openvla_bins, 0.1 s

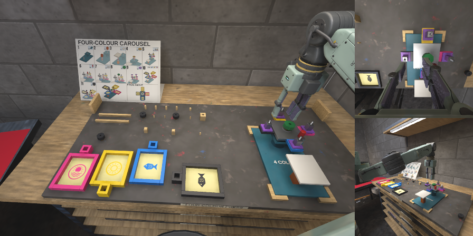R 342 -19 551, 0 73 68, 100 3 -4, 40. Base. Camera 553, 0 -73 -68

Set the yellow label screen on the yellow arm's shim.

110 131 123 128 128 128 85 128 128 128
